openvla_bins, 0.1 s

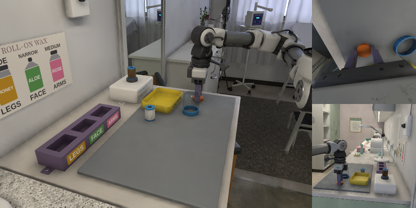R 160 -28 889, 0 90 43, -27 42 -87, 40. Base. Camera 385, 0 -90 -43

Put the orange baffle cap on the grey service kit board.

128 128 128 128 128 128 141 128 128 128
